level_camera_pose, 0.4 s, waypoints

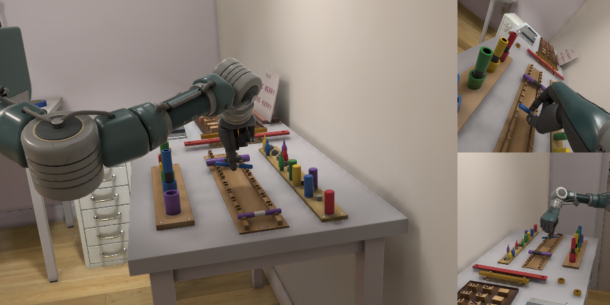R -13 314 935, 3 99 10, -7 -9 99, 0, tips 15 37 124, 17 56 126, 7 44 67, -10 40 59, -21 40 54. Base. Camera 1177, -2 30 95, 100 7 0
R497579484503599510493491599000t500500500i500500500m500500500r500500500l500500500 B500500500

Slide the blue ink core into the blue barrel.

R493571481478596518509483598000t501509497i501490497m500500497r499501497l500501498
